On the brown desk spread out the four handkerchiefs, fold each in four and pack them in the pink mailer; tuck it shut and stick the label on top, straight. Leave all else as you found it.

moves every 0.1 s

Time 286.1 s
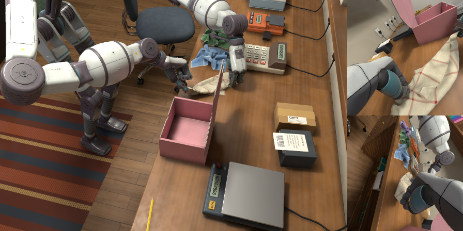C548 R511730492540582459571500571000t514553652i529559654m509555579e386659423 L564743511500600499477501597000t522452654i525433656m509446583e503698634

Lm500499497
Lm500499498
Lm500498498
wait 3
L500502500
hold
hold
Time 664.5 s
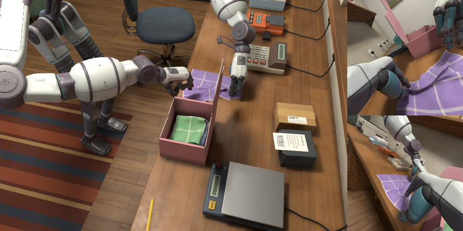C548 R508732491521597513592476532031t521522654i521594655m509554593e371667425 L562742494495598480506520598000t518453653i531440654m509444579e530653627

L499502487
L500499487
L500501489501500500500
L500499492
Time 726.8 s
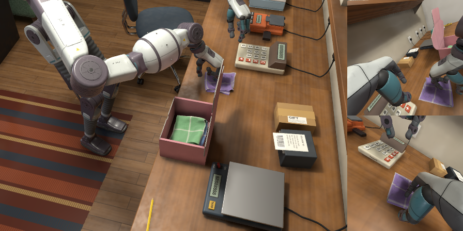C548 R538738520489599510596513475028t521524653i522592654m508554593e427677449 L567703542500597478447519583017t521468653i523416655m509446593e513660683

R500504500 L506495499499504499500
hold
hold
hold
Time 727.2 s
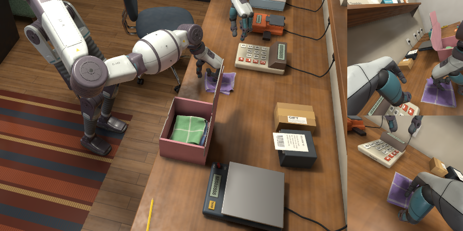C548 R538739520490599510596512475028t521524653i522592654m508554593e427678449 L569701542500597477451520585017t521468653i523416655m509446593e513659683

R500501500
hold
R500502500
R500503500
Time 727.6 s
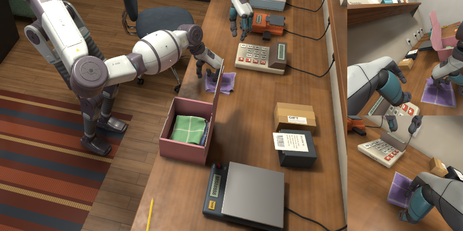C548 R538740520490599510596512475028t521524653i522592654m508554593e427678449 L569701542500597477451520585017t521468653i523416655m509446593e513659683

R500503500
R500503500
R500500500
hold
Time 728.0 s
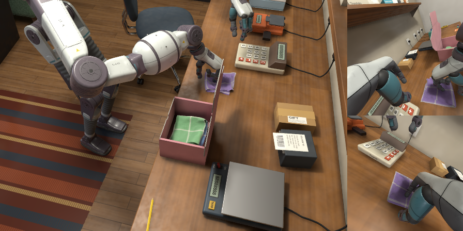C548 R538740520490599510596512475028t521524653i522592654m508554593e427678449 L569701542500597477451520585017t521468653i523416655m509446593e513659683

hold
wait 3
R500498500t500499500i499501500
R502496500
R504497499
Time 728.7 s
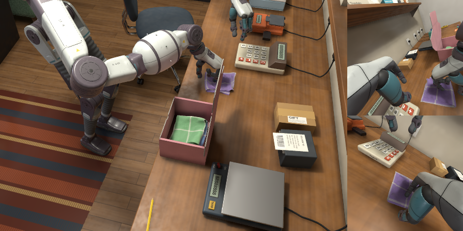C548 R538740520490599510596512475029t521524653i522592654m508554593e427678449 L569701542500597477451520585017t521468653i523416655m509446593e513659683

R505499499
R505501499
R505501499
R503503499
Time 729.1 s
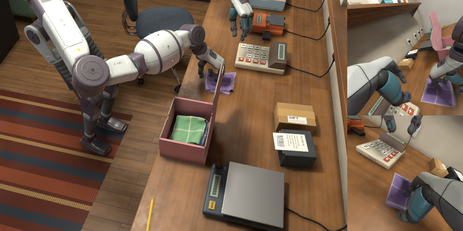C548 R540740520490599510596512475029t521523653i522593654m508554593e428678450 L569701542500597477451520585017t521468653i523416655m509446593e513659683

R501504499
R500504500
hold
hold
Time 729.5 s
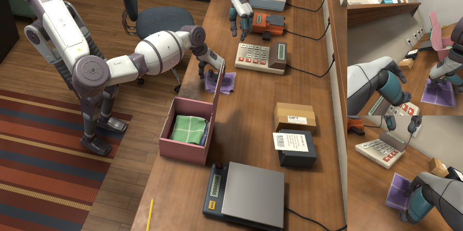C548 R540741520490599509596512475029t521523653i522592654m508554593e428679450 L569701542500597477451520585017t521468653i523416655m509446593e513659683

R498501501i500501500
R496501501
R493501502
R490502503
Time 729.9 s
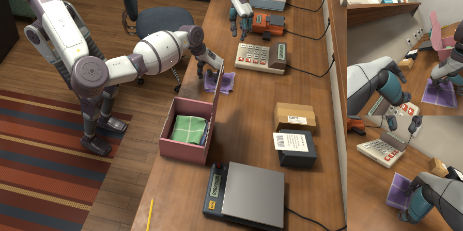C548 R539741520490599510596512475030t521523653i522594654m508554593e427679450 L569702542500597477451520585017t521468653i523416655m509446593e513659683

R487502503501501500500
R485502503i500499501
R484502503500500501500
R484502504i500498500e494499495
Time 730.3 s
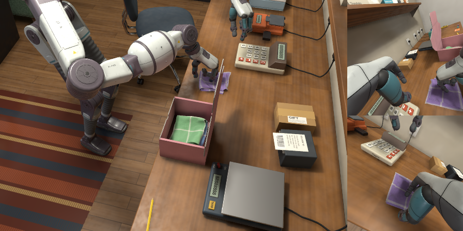C548 R533741522491599510596512474030t521523653i521594655m508554593e423680448 L569701542500597477451520585017t521468653i523416655m509446593e513659683

R484503505
R484503504i500498500
R484502504i500498500
R484503504500500500500
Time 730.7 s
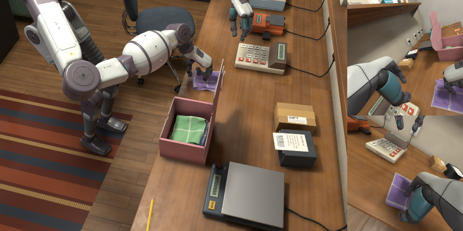C548 R526741524491599510596511474030t521523653i522593655m508554593e420681446 L569701542500597477451520585017t521468653i523416655m509446593e513659683

R484503504
R483503504500500500500
R484503504500500500500
R484503504500500500500e491501496
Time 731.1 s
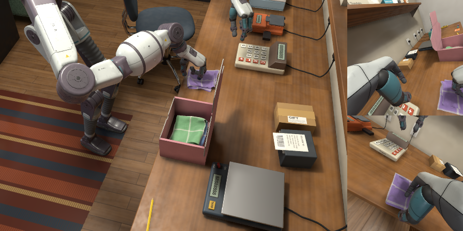C548 R520741525493599509596509474030t521523653i522593655m508554593e415682445 L569701542500597477451520585017t521468653i523416655m509446593e513659683

R484503504500500500500e491500496
R483503504500500499500e490502497
R481503505499500497500e487504497
R480504505499500496500
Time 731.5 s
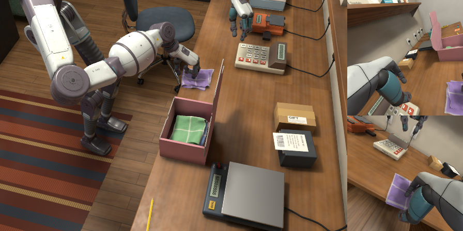C548 R513741527497600508596505474030t521523653i522592655m508554593e411683444 L569702542500597477451520585017t521468653i523416655m509446593e513659683

R482505505499500495500
R485505504498500494500
R490505502498500492500
R494506501497500490500
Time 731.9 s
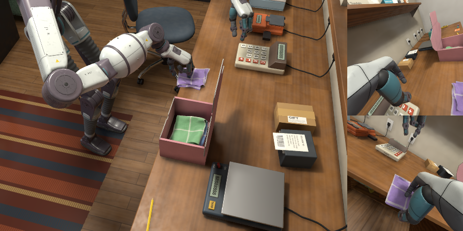C548 R508742528508600506596494474030t521523653i522593655m508554593e404686443 L569701542500597477451520585017t521468653i523416655m509446593e513659683

R496506501497500488500
R497507501497500487500e484509502
R498507501497500487500i500499499
R498507501497500487500
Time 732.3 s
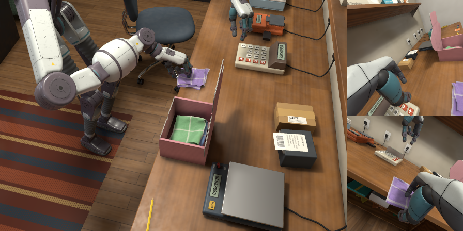C548 R508744529526596501593475475029t521523653i522592654m508554593e397690444 L569701542500597477451520585017t521468653i523416655m509446593e513659683

R498507501497500487500
R499506500496500487500
R499506500496500487500
R499506501497500486500i500500501e486510505
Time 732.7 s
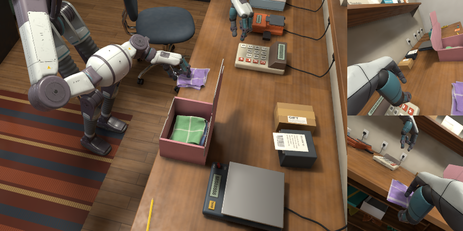C548 R508746528544590495587457476029t521523653i522592654m508554593e390695446 L569701542500597477451520585017t521468653i523416655m509446593e513659683

R499506501497500486500
R500506500496499486500
R501507500496500487500
R501506500497500487500
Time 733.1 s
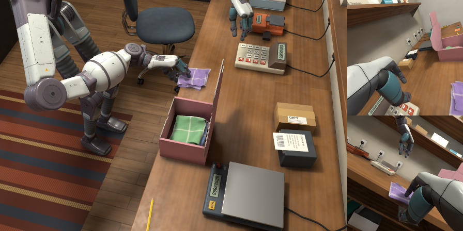C548 R509748528560580491577440479030t521523653i522593655m508554593e384699449 L569701542500597477451520585017t521468653i523416655m509446593e513659683

R501506500497500488500
R501506500497500489500
R501504500498500492500
R501503500499500495500
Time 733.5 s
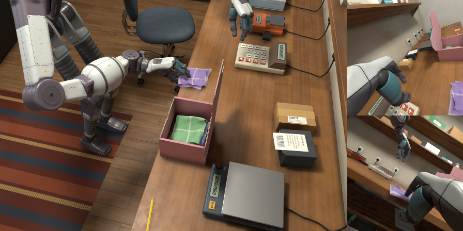C548 R510749528570570488568429481030t521523653i522593655m508554593e381703452 L569701542500597477451520585017t521468653i523416655m509446593e513659683

hold
Ri499499500
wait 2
R500500500t500503500i500495500
R499499500t500505500i501493500
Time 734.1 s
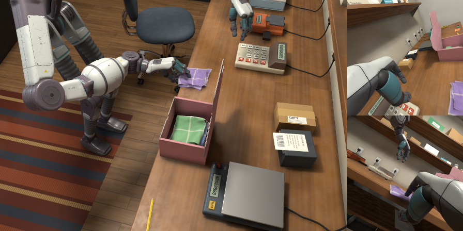C548 R510749528571569488567428482028t521525653i522592655m508554593e381703453 L569701542500597477451520585017t521468653i523416655m509446593e513659683

R498498500e502497497
R498498501t500504500i501492499
R498498501t500504500i501492499
R497498501
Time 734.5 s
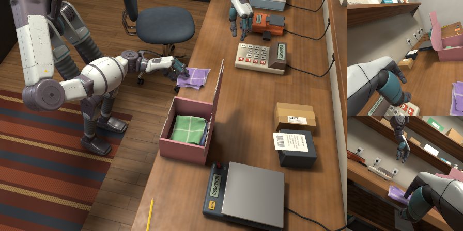C548 R509748528571569488567428481020t521530653i523586655m508554593e381702452 L569702542500597477451520585017t521468653i523416655m509446593e513659683

R497498500t500504500i500495500
R498498500t500504500i500495500
R499497500t500504500i500495500
R499495501t500504500i501494500
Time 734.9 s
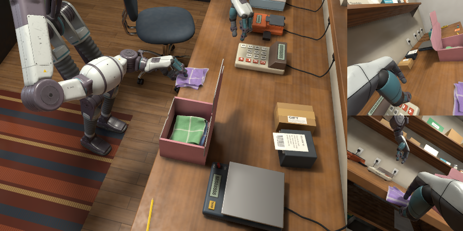C548 R508746528571569488567428482013t521534653i523581655m508554593e380702452 L569701542500597477451520585017t521468653i523416655m509446593e513659683

R500493501t500504500i501494500
R500492500t500504500i501495500
R500492500t500504500i501495500
R501492500t500504500i501495500
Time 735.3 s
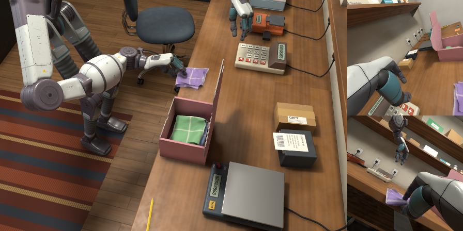C548 R508743529571570488567428481004t522539653i524574655m508554593e380702451 L569701542500597477451520585017t521468653i523416655m509446593e513659683

R502492499t500505500i500495500
R502491499t500505500i500495500
R502492499t500505500i501494500
R503493499t500505500i501494500e504496497
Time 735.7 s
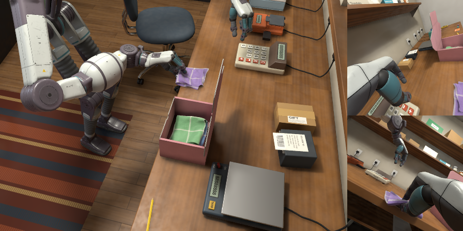C548 R509740528571570488567428481000t522545653i525568656m508554593e381701450 L569701542500597477451520585017t521468653i523416655m509446593e513659683

R502496499t500505500i501494499
R501498500t500505500i501494499
Rt500507499
Rt500505498
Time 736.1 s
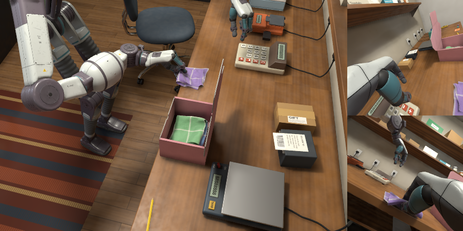C548 R509739528571570488567428482000t522546655i525566655m508554593e381700450 L569702542500597477451520585017t521468653i523416655m509446593e513659683

Rt500514496i501488496m500500497
Rt501520494i502482494m500499496
Rt502522493i503481493m500500496
Rm500500496
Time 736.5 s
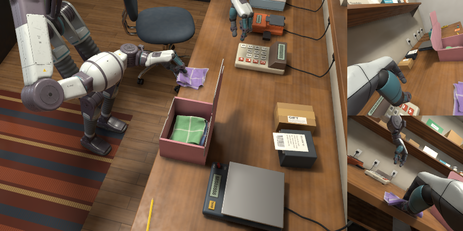C548 R509739528571570488567428482000t521547654i525566655m508554589e381700450 L569701542500597477451520585017t521468653i523416655m509446593e513659683

Rm500500496
Rm500500496
Rm500500496
R502496499500499501500m500500496
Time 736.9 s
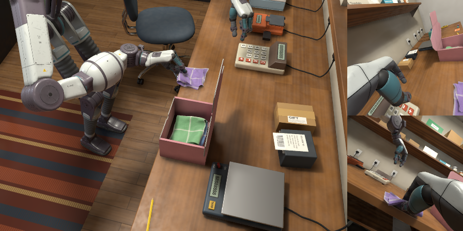C548 R509739528571570488567428482000t521547654i525566655m508554583e381700450 L569701542500597477451520585017t521468653i523416655m509446593e513659683

R504491499501499503500m500500496
R508483497502499506500
R511476497502499508500m500501498e515485488
R513469495502498510500m500501498e520479484
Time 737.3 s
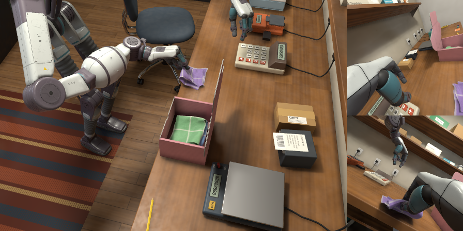C548 R512731527565576491574435481000t521547654i525566655m508555580e385696447 L569701542500597477451520585017t521468653i523416655m509446593e513659683

R514466495503497512500m500501498e522475483
R513464493502495513500e521469480
R511463490501493512500e519463477
R508464485501492511500e514458473
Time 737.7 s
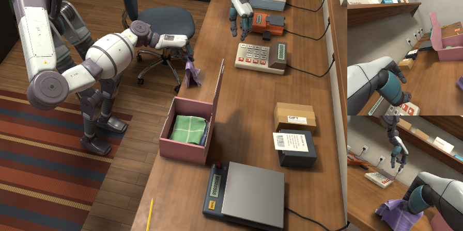C548 R517717524551586498585449486000t521547654i525566655m508555578e393684438 L569702542500597477450520585017t521468653i523416655m509446593e513659683

R507464481501491511500e509453472
R505464476501491511500e504449472
R504465474500491511500
R503470473501491512500
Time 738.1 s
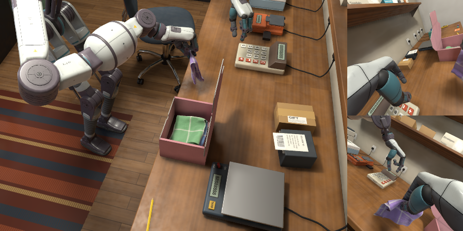C548 R518702515537593503593463498000t521547654i525566655m508555578e396664427 L569702542500597477451520585017t521468653i523416655m509446593e513659683

R504473473501490511500
R504478474500489509500
R503482475499488508500
R502483475498486506500
